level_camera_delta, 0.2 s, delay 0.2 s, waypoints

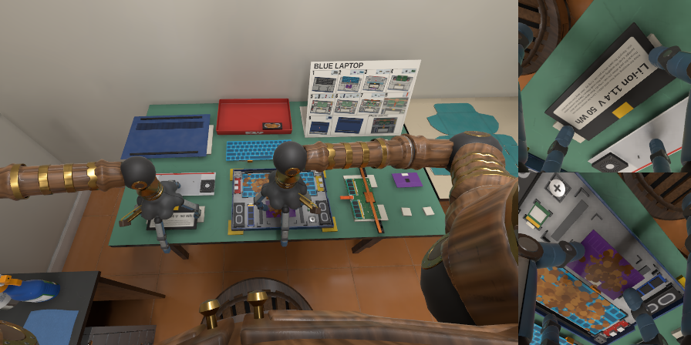R 74 751 329, 0 100 0, -100 0 -3, 79, tips 0 -47 178, 121 0 175, 0 51 179, -123 0 175. L -298 785 311, 0 100 1, -100 0 -3, 143, tips 0 83 180, 116 0 177, 0 -80 179, -116 0 177. Base. Head -10 58. Camera 816, 0 85 53, 100 0 0

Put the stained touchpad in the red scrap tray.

R454497570499499501486t500524490i500500500m500468488r494500495 L499499500500500500485t500468496i501500499m500546491r500500500 B500501500
